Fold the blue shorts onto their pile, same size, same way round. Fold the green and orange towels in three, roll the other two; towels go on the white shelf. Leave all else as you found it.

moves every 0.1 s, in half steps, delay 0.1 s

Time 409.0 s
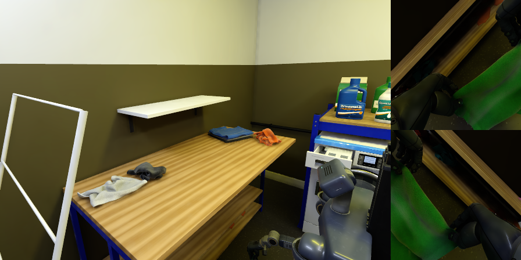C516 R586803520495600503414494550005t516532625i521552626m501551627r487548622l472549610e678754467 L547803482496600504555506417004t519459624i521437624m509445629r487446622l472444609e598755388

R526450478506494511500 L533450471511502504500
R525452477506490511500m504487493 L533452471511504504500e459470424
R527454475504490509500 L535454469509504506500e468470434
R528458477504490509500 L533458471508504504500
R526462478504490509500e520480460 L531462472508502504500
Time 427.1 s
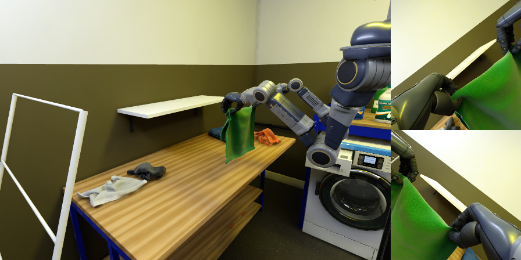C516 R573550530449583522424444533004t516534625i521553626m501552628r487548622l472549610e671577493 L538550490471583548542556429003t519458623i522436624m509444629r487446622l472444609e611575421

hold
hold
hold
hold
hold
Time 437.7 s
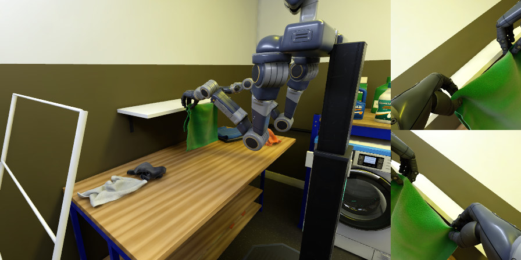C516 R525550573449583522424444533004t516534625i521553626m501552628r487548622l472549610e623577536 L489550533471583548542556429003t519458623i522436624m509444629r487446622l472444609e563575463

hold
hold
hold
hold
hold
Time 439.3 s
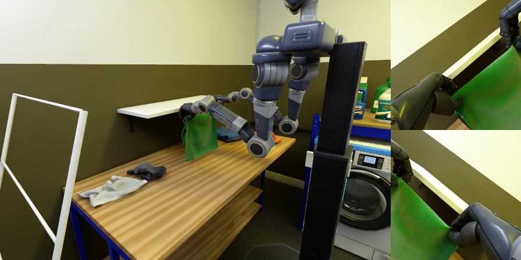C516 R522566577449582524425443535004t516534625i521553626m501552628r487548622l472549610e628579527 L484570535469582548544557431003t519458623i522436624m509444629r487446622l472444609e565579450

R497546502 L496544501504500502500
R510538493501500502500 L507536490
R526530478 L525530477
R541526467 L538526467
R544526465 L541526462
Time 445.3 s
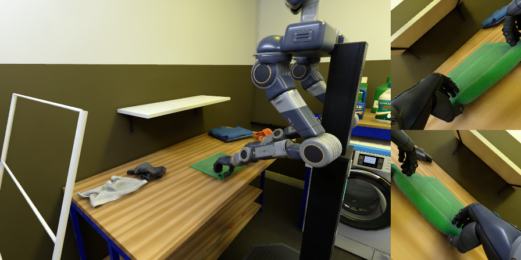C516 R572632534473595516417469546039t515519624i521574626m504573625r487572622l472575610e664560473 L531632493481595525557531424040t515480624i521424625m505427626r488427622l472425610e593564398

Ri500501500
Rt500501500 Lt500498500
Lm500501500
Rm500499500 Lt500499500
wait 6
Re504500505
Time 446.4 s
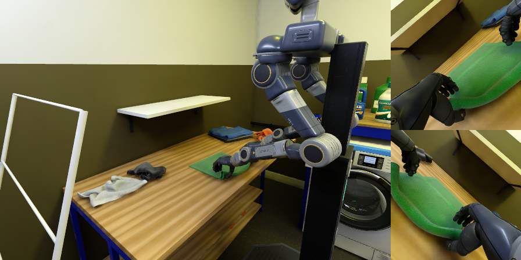C516 R572632534473595515417469546045t515516624i521577625m504577625r488577621l472579609e664560473 L531632493481595525557532424045t515483624i521423625m504423625r487423622l473421609e593564398

Re508502511
Re511502514
R502500499498500497500e506500505 L503500498498500497500
R506498495495500494500 L508498494494500495500e487500490
R513498490493500488500 L513498490488500491500e485500486
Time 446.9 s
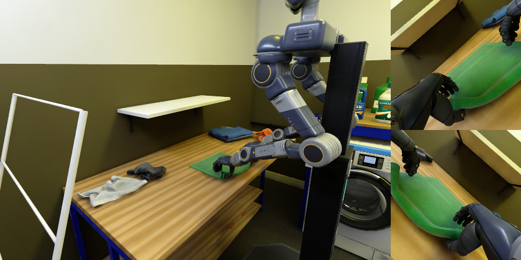C516 R572632534474596514416471546045t515516624i521577625m504577625r488577621l472579609e665560474 L532632493483596524557529423045t515483624i521423625m504423625r487423622l473421609e592564397

R518498484491500482500 L518500484483500487500e483498483
R523498478490500480500 L525498479482500486500e485496484
R527496475490500483500 L531494475483500487500e494490482
R523488478492500486500 L531488477486500491500e500488483
R513480488494500492500e495486484 L517480490
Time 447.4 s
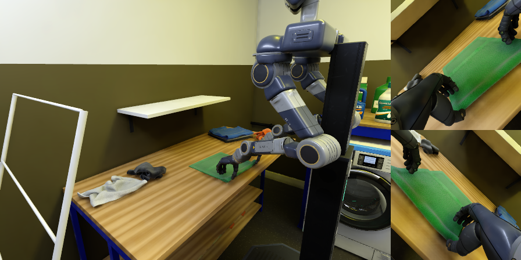C516 R578631528490599506413488548045t515516624i521577625m504577625r488577621l472579609e658555463 L539631487493599509560512420045t515483624i521423625m504423625r487423622l473421609e589562392

R504472499498500497500e508494497 L505472496498500497500
R500464503e509494498 L500464500499500498500
R498460501 L498460504
R498464501 L498464504
R498474501e507498502 L498474501
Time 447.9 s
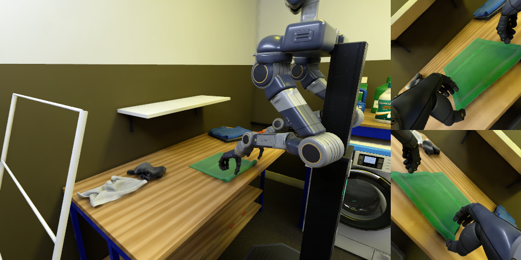C516 R579622527493600504413491548045t515516624i521577625m504577625r488577621l472579609e659553461 L540622486495600507560509420045t515483624i521423625m504423625r487423622l473421609e588561391

L500488500
hold
R501500502
hold
hold
hold
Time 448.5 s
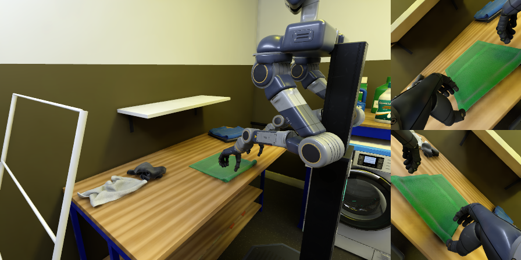C516 R579620527493600504413491548045t515516624i521577625m504577625r488577621l472579609e660553462 L540620486495600507560509420045t515483624i521423625m504423625r487423622l473421609e588561390

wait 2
B497500500
B486500500
R502500499 B471500500
R506498495 B458499499
B450499499
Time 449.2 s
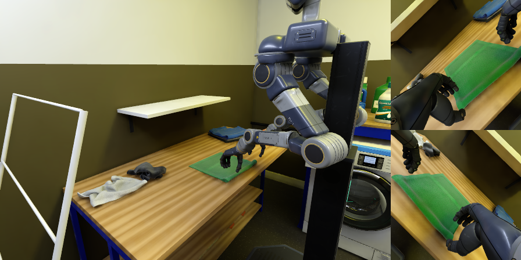C516 R584620523493600504413492548045t515516624i521577625m504577625r488577621l472579609e669552455 L545620482495600507560508420045t515483624i521423625m504423625r487423622l473421609e597560383

B448499500
B453499500
B463499499
B477500499
hold
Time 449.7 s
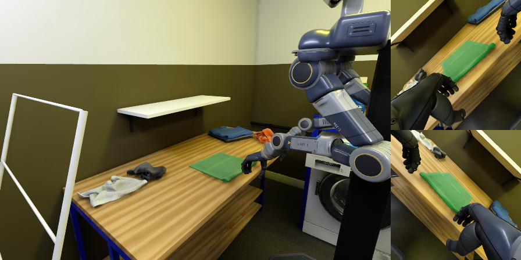C516 R605619505492600505413491549045t515516624i521577625m504577625r488577621l472579609e686553440 L566620464494600507559509420045t515483624i521423625m504423625r487423622l473421609e614561369

hold
hold
hold
hold
hold
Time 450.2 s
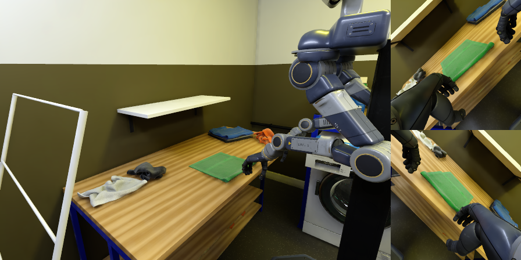C516 R604620506493600504413492549045t515516624i521577625m504577625r488577621l472579609e685553440 L565620465495600507559508420045t515483624i521423625m504423625r487423622l473421609e614561369

hold
hold
hold
hold
R490500510t500505500i500495500m500496500r500495500l500495500 L490500510t500495500i500505500m500505500r500506500l500506500
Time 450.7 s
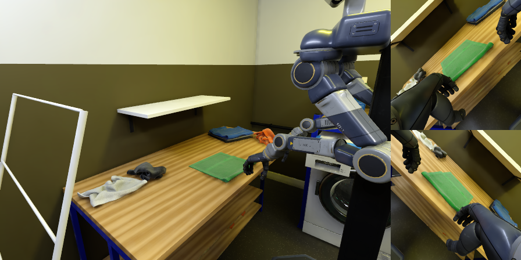C516 R605620506493600504413491549045t515516624i521577625m504577625r488577621l472579609e686553440 L565620465495600507559509420045t515483624i521423625m504423625r487423622l473421609e614561368

R479500518 L480500520
R466500528t500505500i500495500m500496500r500495500l500495500e477540529 L468500531i500505500m500505500r500505499l500505500
R455500536499502498500t500504500i500497500m500496500l500497500e474550542 L460500540t499500500i500501500m500501500
R449500542t500506499i500497499m500499500 L454500546499498498500t500493499i500504499m500502499r500501500
R447500546500502500500t500502500i500499500m500498500 L450500547t500498500i500501500m500501500
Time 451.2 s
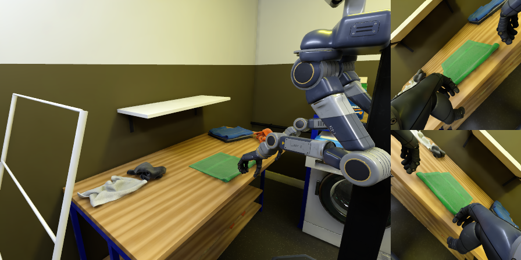C516 R596620513493600504413492549033t515523624i521571625m504571625r488571621l472573609e678564449 L558620472495600507560508420035t515479624i521429625m504429625r487429621l473427609e607570378

R446500545500502500500t500508498i500495499 L450498547t501493499i500504500m500502500
R447498542t500498500i500501500m500501500 L450498547t501483496i500510498m500505499
R448498544500502500500t500497501i500501501m500500501 L450500547500498500500t500502500i500499500m500500501
R449500542i500502501 L450500547t499507502m500499501
R449500542500502500500m500499500 L450498547498498501500
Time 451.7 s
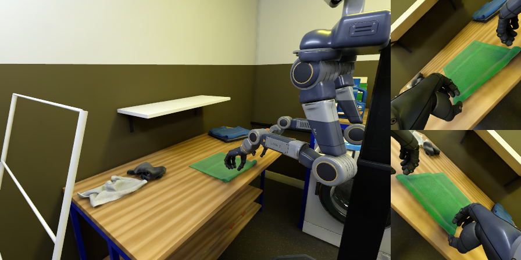C516 R581620525494600504414493551031t515524624i521570625m504571626r488571621l472573609e668576467 L543620486496600506561507421022t515470623i521434625m504432625r487430622l473427609e598578395

R449500542497502500500 L452498546497500500500m500499500
R448502544496502498500 L450502547498500497500
R448504544496502495500 L448504548496498495500
R446508545496502495500 L447506549495498496500
R446510545496502495500 L446510548495498496500
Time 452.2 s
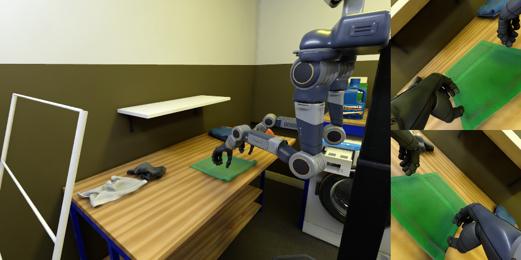C516 R566621538498600501415497553031t515523625i521570626m504570625r488571621l472573609e660581496 L529621499499600503562503421031t515476625i521430625m504430626r487430622l473427609e588581415

R448514544496502495500 L447516546495498496500
R451516541496502495500 L451518544495500496500
R455520536496502495500 L455520541495500496500
R459524533496502495500e455474563 L460524537495498496500
R467532527498502494500 L467534529495498496500
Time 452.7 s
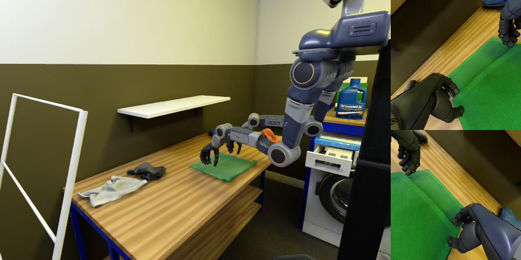C516 R553627550504600497416505554031t515523625i521570626m504570625r488571621l472573609e648575519 L515626512503600497562495422031t515476625i521430625m504430626r487430622l473427609e576577433

R475540521498500494500 L474542522495500496500
R487538510498500497500 L487538512
R498530501 L498530501500500500500
R503516498 L503516498
hold
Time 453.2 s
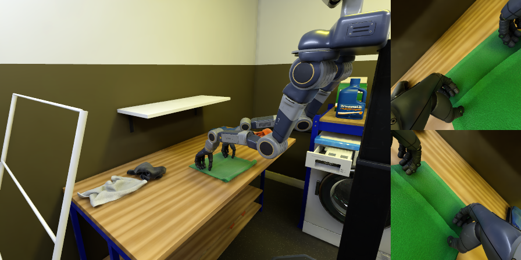C516 R548636554507600495417509555031t515523625i521569625m504569625r488571621l472573609e642572523 L510636516505600494562492422031t515476625i521431625m504431625r487430622l473427609e571574438

hold
R503504498499500498500
hold
Rt500496500i501505500m499505501r500503500l500504500 L504504495t501504499i500496500m500495500r500496500l500497500
R505504496t500486499i501515499m499515500r500512500l501511500 L505504494t501514499i501486500m500485500r500488500l500490500
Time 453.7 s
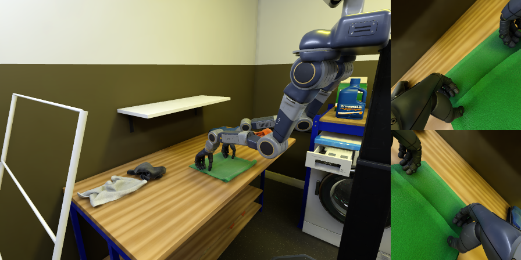C516 R548636554507600495417508555031t515523625i521570625m504570625r488571621l472573609e642572523 L510636516505600494562492422031t514476625i521430625m504431625r487429622l473427609e571574438

R508504494500500500500t500477499i501524499m499524499r500515501l501514500 L507504492t501523499i501476500m500476500r500483500l500483500
R508504494t500478499i500523499m500524499r500513500l501510500 L507504492500500500500t501523498i500476499m500476499r500487500
R506504495500500500500t500484499i500518499m500518499r500507500 L508506494t501517499i500482499m500482499
R506504495500500500500t500498500 L506506495500500500500t500501500
R506504495500500500500t500512501i500493501m500497501r500496500l499498500 L506506495500500500500t499487502i500506501m500503501r500504500l500504500
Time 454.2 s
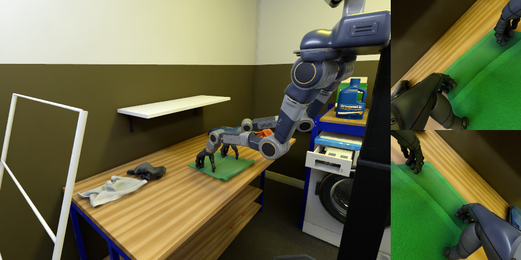C516 R549636553506600496417507555084t515498623i521596624m504597624r488588622l473588609e644573521 L511636515504600495563493422084t516503623i521404625m504404624r487412622l473410609e573575436

R508504494t501525500i500482501m500489501 L507504492500500500500t500474500i500517501m500511501l500504500
R510504493500500500500t502533497i499476500m500485501 L508504491t501466497i500524500m500515501
R510504493t502528496i499480499m500486500r500497500l500498500 L508506491t501472495i500520499m500513500r500503500l499500499
R510504493502500499500t501514497i500486499m500488500r500491500l500491500 L508506491500500500500t501485496i500515498m500512499r500509500l499506498
R510504493t500503500m500490500r500487500l500488500 L508504491t500498500i500509499m500510500r500513500l499510498
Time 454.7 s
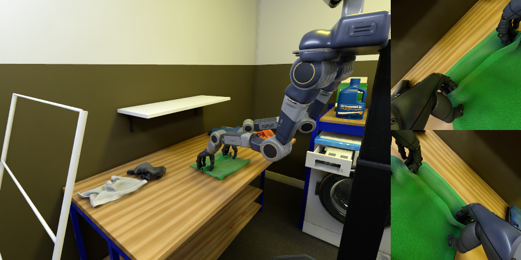C516 R550636552505600497417506555029t517533622i520573625m504581624r488582622l472584609e646574520 L512636514503600496563495422028t516466621i521427625m504420624r487417622l474418611e574576434

R508502491500500500500t499497501m500492500r500488500l500489500 L510502493t499505502i500505500r500512500l499510498
R510502493t499495501i500497500r500492500l500492500 L510502493500500500500t499506503m500504501r500509500l499506499
R508502494500500500500t499495501m500497500r500495500l500494500 L508502491t499505502m500503501r500506500l500505500
R506502495t499495501r500496500 Lt500504501l500504500
Ri500500501m500499501 Lm500503500r500503500l500503500
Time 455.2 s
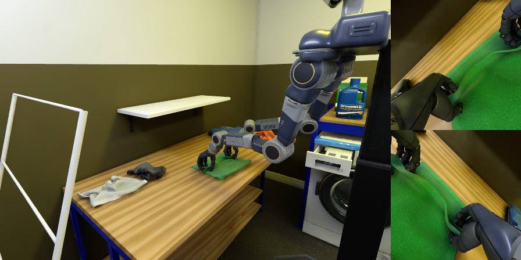C516 R551636551504600497417505555025t516530623i521567624m504572624r488567622l472569610e647575518 L513636513503600497563496422024t516469623i521433625m504429625r487433622l473431609e576577433

Rt500496502 Lt500503501l500502500
Rt500497501l500499500 Lt500503501i500500501
Rm500499500r500498500l500498500 Lt500503501r500501500l500501500
Rt500499500i500499500m500498500 Lr500501500l500501500
R503500498l501498500 L504502495i500501500r500502500l500502500
R502494499500500500500 L502494496500500500500
R500484500r500499499 L500484497m500501500
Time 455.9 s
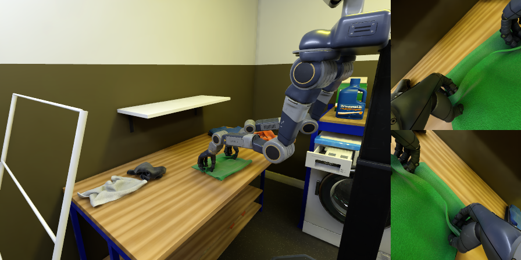C516 R552636551504600497417505555026t515527624i521566625m504570625r488564622l472565610e647575518 L513636513503600496563495422025t516472624i521433625m504431625r487437622l473435609e576577433

R498470501501500502500 L498472501
R498462501502496503500 L498464504504502502500
R503460498504488505500t500494501i500506500m500504500r500510500l500509500 L496458505506508505500
R506458498502480506500t500486501i500515500m500512500r500517501l500516500 L495460504510512507500
R509462496502478506500t500480500i500521500m500516500r500523500l499521500 L495462506510514507500
